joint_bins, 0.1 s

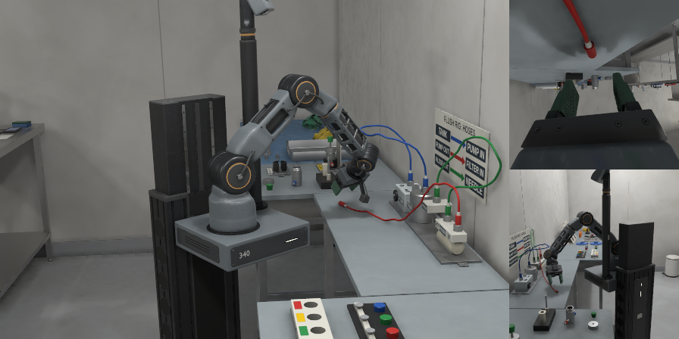R joints -79 40 100 58 58 43, 18 491 75, -71 14 -69, -12 -99 -8, 57. Torso joints 506. Base. Camera 1571 -1023 665, -78 58 -23, 60 80 -4

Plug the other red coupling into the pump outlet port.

128 132 124 127 132 132 154 128 128 128 128
